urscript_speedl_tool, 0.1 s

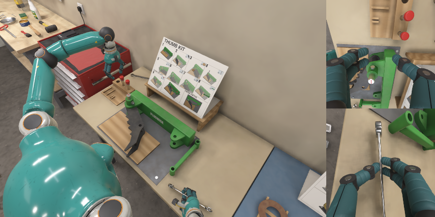R 100 866 242, -8 74 67, 44 -57 69, 0, tips 0 -8 145, 12 8 146, -12 8 147. L -269 666 844, 0 100 0, 69 0 73, 45, tips 0 32 145, 12 -31 147, -12 -31 147. Base. Camera 900, 0 75 66, 100 0 0

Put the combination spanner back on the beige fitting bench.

speedl(in_tool([0.000, -0.023, 0.016, -0.03, -0.06, 0.04]), a=5) # right
rq_move(255) # right
set_thumb([0.000, 0.000, 0.000]) # right
set_index([0.000, 0.000, 0.000]) # right
set_middle([0.000, 0.000, 0.000]) # right
speedl(in_tool([0.000, 0.000, 0.000, 0.00, 0.00, 0.00]), a=5) # left
rq_move(163) # left
set_thumb([0.000, 0.000, 0.000]) # left
set_index([0.000, 0.000, 0.000]) # left
set_middle([0.000, 0.000, 0.000]) # left
set_base([0.000, 0.000, 0.00])
